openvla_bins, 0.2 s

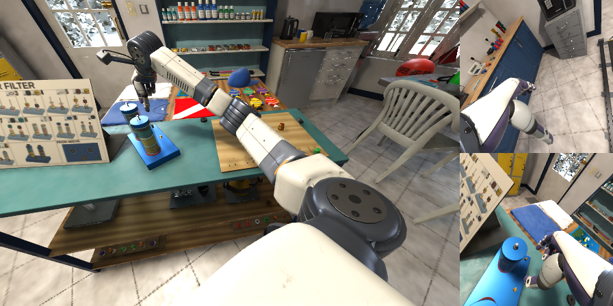R -333 -191 595, -15 77 61, -59 -57 57, 43, tips 15 7 124, 15 86 126, 6 44 74, -10 40 65, -22 40 58. L -569 552 -223, 0 72 69, 64 -53 55, 96, tips 15 12 123, 21 -106 124, 4 -106 125, -13 -107 122, -28 -104 102. Base. Head -43 44. Camera 446, 0 -72 -69

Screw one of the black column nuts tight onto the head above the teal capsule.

158 128 152 133 130 122 115 128 128 128 128 128 128 128 128 128 128 129 129 129 127 129 128 128 128 128 128 128 255 128 128 128 128 128 128 128 128 128 128 128 128 128 128 128 128 128 128 128 128
